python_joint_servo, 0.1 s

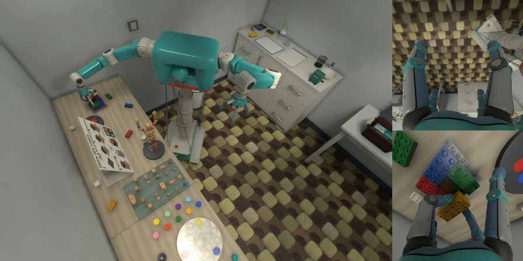R joints -10 63 13 63 65 -81 6, 232 -739 95, 0 1 -100, 78 -63 -1, 25, tips 0 -18 122, 81 0 120, 0 20 123, -75 0 121. L joints 87 75 -51 95 -73 115 -46, 431 352 517, 0 0 -100, -1 -100 0, 126, tips 0 73 123, 73 0 123, 0 -73 123, -73 0 123. Torso joints 566. Base. Camera 1119 218 1321, -54 -4 -84, -19 98 7
right.servo_j([-0.166, 1.100, 0.233, 1.103, 1.138, -1.418, 0.105])
right.gripper.move(0.025)
right.move_thumb(0.000, -0.018, 0.122)
right.move_index(0.081, 0.000, 0.120)
right.move_middle(0.000, 0.020, 0.123)
right.move_ring(-0.075, 0.000, 0.121)
left.servo_j([1.516, 1.308, -0.893, 1.658, -1.280, 2.001, -0.802])
left.gripper.move(0.126)
left.move_thumb(0.000, 0.073, 0.123)
left.move_index(0.073, 0.000, 0.123)
left.move_middle(0.000, -0.073, 0.123)
left.move_ring(-0.073, 0.000, 0.123)
torso.move(0.566)
base.move(0.000, 0.000, 0.000)

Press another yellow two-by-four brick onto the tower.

right.servo_j([-0.152, 1.086, 0.219, 1.083, 1.127, -1.401, 0.097])
right.gripper.move(0.010)
right.move_thumb(0.000, 0.006, 0.107)
right.move_index(0.085, 0.000, 0.117)
right.move_middle(0.000, -0.016, 0.098)
right.move_ring(-0.075, 0.000, 0.122)
left.servo_j([1.517, 1.307, -0.893, 1.657, -1.281, 2.001, -0.802])
